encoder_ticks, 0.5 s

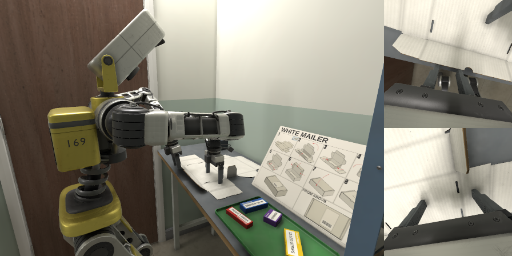R joints 85 11 -109 75 -90 69 -106, 478 -29 15, 0 0 -100, -18 -98 0, 110. L joints 101 35 -125 125 68 -60 87, 358 123 47, 19 -2 -98, -15 -99 -1, 41. Torso joints 403. Base. Camera -81 -677 455, 54 81 -23, 83 -56 -1
3014,2178,807,2898,1027,2837,844,110,3196,2443,622,3469,2823,1361,3040,41,403,0,0,2048

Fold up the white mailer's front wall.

2994,2172,799,2880,1021,2821,835,110,3189,2436,674,3241,3126,1358,2696,21,403,0,0,2048
